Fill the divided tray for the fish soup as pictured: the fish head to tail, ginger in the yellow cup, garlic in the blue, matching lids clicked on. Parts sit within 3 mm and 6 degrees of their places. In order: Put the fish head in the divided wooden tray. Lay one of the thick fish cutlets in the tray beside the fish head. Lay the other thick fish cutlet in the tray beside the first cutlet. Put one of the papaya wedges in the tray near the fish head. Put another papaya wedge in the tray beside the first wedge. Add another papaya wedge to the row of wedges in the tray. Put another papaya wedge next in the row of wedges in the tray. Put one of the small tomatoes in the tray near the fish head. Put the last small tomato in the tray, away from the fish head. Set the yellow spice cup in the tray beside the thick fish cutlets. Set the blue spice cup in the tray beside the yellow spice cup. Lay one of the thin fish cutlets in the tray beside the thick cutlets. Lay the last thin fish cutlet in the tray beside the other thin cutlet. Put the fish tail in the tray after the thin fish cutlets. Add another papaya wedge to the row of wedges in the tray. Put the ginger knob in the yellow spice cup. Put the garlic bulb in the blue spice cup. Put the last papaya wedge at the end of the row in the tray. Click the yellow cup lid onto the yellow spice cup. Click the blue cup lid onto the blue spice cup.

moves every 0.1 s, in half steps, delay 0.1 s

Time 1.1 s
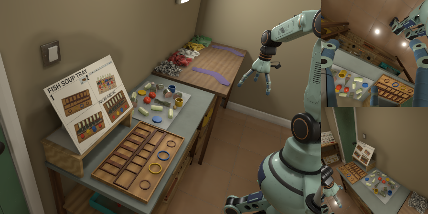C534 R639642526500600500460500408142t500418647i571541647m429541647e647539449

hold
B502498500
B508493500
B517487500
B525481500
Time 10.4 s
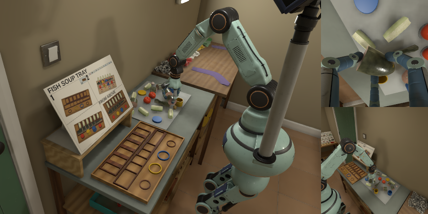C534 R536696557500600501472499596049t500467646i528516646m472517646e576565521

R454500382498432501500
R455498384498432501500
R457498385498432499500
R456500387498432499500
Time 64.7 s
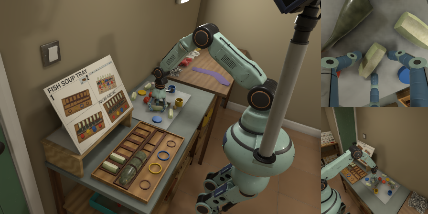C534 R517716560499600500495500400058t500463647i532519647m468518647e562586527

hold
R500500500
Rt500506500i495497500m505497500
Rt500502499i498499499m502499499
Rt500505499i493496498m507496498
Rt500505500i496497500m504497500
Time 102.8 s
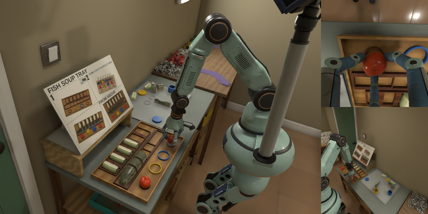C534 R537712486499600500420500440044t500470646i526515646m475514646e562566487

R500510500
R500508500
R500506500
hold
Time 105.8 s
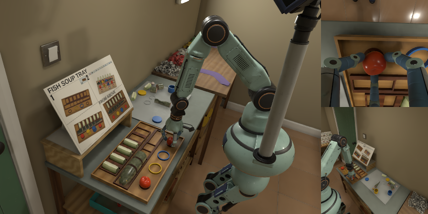C534 R537714486499600500420500440044t500470646i526515646m474515646e560568487

hold
Rt500503499i497498499m503498499
Rt500501500i499500500m501500500
Rt500498500i502501500m498501500
Rt500496500i503502500m497502500
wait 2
Rt500499500i502501500m498501500
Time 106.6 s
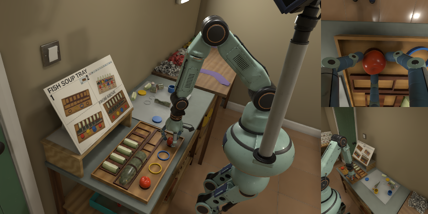C534 R537714486499600501420500440050t500466646i528516646m472516646e560568487

Rt500499500
Ri502501501m498501501
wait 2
R500484500t500496500i503502500m497502500
R501462502
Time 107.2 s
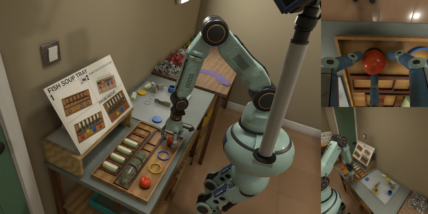C534 R537714486499600501420500440056t500465646i531518647m469518647e560568487

R503440518
R507428540
R513442575
R519468606
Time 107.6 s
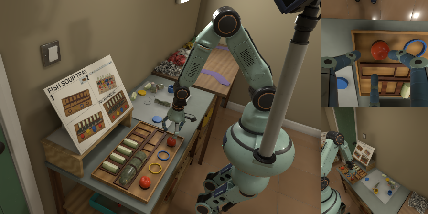C534 R538701492499600500420499440062t500461646i534520647m466520647e569559489

R520486621
R520496623500502500500
R520500623
R523500626
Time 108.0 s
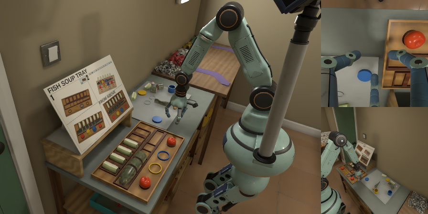C534 R542698518499600499419498441062t500461646i534520647m466520647e576556502

R522502628502502499500
R521502627
R521502625
R523502626
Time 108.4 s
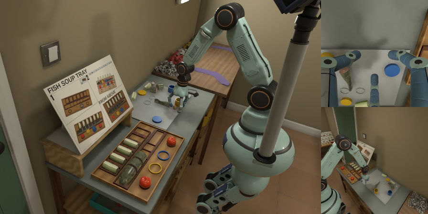C534 R547697545499600499419499441062t500461646i534520647m466520647e580559516

R522506623
R522510623502502501500
R518516608
R516522588
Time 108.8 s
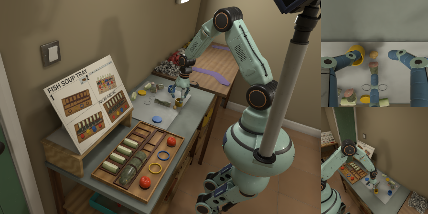C534 R552699572498600499419498442062t500461646i534520647m466520647e583565529

R510528557
R506528529
R502516509
hold
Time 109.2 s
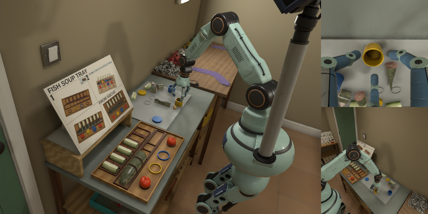C534 R554704583499600500419499442062t500461646i534520647m466520647e583573538

hold
R499510502
R497522503
R498530501
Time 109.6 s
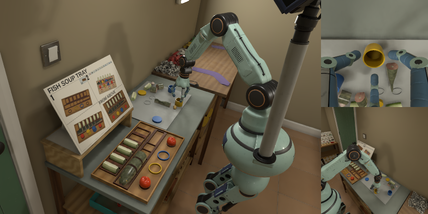C534 R554706583499600500419499442062t500461646i534520647m466520647e583573538

R500532500
R500524500
R500518500
hold
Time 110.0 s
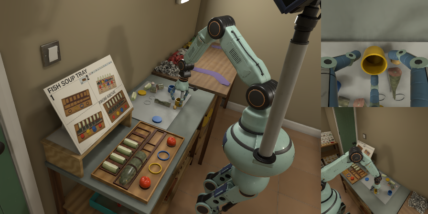C534 R554712583499600500419499442062t500461646i534520647m466520647e581578541

hold
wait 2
Rt500511500i490494500m510494500
hold
Rt500510500
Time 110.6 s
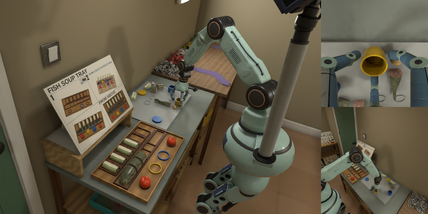C534 R554712583499600500419499442059t500463646i533519647m467519647e581578541

Rt500501500i496498499m503498499
Rt500504498i492496497m507496497
Rt500507497i489494495m511494495
hold
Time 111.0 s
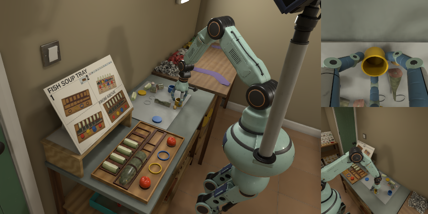C534 R554712583499600500419499442048t500468647i528516647m472516647e581578541

hold
Rm510495497
hold
hold
R500484500
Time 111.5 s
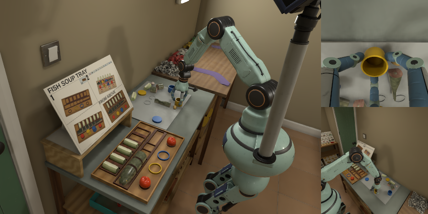C534 R554712583499600500419499442047t500469646i527515646m473515646e581578541

R501464498
R500436494
R495418482
R485428445
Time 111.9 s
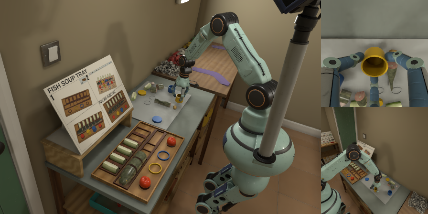C534 R553702582498600501418499442047t500469646i527515646m473515646e583573538

R477450410
R472472391
R470486385
R470496385
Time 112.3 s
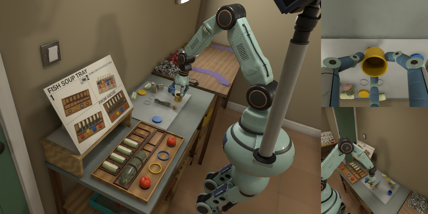C534 R548692562499600501419499442047t500469646i527515646m473515646e584561524

R470498383
R470500383
R470500385498502499500
R468500382
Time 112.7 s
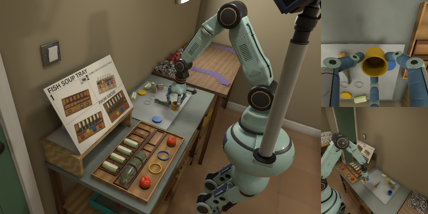C534 R542692536499600501418500442047t500469646i527515646m473515646e581556512

R470500385498500499500i491495497
R470500385
R468500382
R468500384
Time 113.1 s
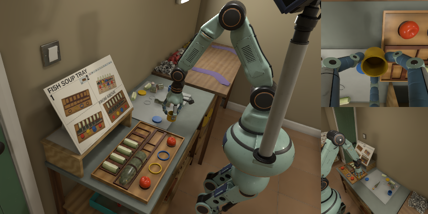C534 R535692511499600501418500443047t500469646i527515646m473516646e578554499

R468502384
R468502384
R468500382
R468500382
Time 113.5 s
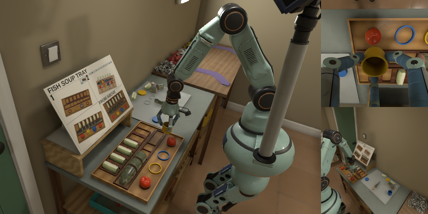C534 R528692485499600501418500443047t500469646i527515646m473516646e574555487

R468500384
R468504384
R468508384
R469520386
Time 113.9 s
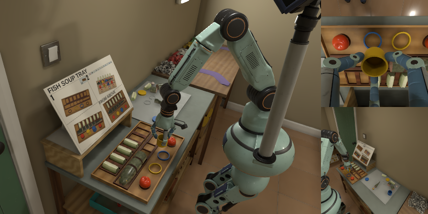C534 R522692459499600501418500443047t500469646i527515646m473516646e570558475

R472534398
R481554432
R492568471
R496560493
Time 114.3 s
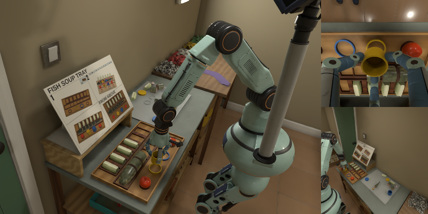C534 R517701441500600501418500443047t500469646i527515646m473516646e563566463

R498538499
R500520500
hold
hold
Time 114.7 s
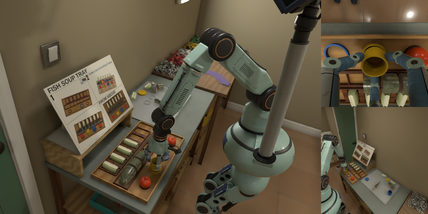C534 R517709440499600500418500443047t500469646i527515646m473516646e558572460

hold
R499502502
R499506502
R499510502
R500512500
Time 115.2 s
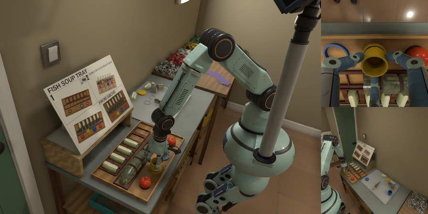C534 R517710441499600500418499443047t500469646i527515646m473516646e558573461

R500512500
R500512500
R500510500
hold
